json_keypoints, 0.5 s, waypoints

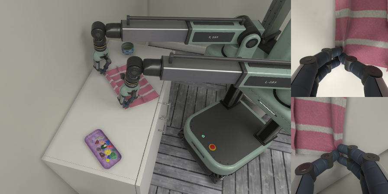R 701 -463 31, 8 -2 -100, 98 17 8, 0, tips 0 -9 146, 12 4 147, -12 3 146. L 692 -206 30, 18 -10 -98, -98 5 -18, 0, tips 0 7 146, 12 -4 147, -12 -5 148. Camera 900 336 835, -30 -52 -80, -86 51 -1
{"right": {"points": [691.6, -459.8, 150.3, 691.6, -464.5, 30.0, 711.3, -461.0, 31.5], "thumb": [0.0, -8.7, 145.6], "index": [11.5, 4.4, 147.0], "middle": [-11.5, 2.8, 146.4]}, "left": {"points": [670.8, -194.0, 147.8, 682.0, -205.2, 28.4, 701.6, -206.2, 32.0], "thumb": [0.0, 7.0, 145.9], "index": [11.5, -4.0, 147.0], "middle": [-11.5, -5.1, 147.6]}}

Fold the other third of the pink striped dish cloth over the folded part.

{"right": {"points": [651.6, -460.0, 187.5, 651.3, -464.8, 67.2, 671.6, -461.2, 68.8], "thumb": [0.0, 1.4, 141.1], "index": [11.5, -3.5, 143.7], "middle": [-11.5, -3.2, 143.7]}, "left": {"points": [638.5, -199.9, 186.5, 641.6, -206.6, 66.3, 661.5, -206.1, 68.5], "thumb": [0.0, -3.9, 141.1], "index": [11.5, 3.4, 143.7], "middle": [-11.5, 4.6, 143.5]}}
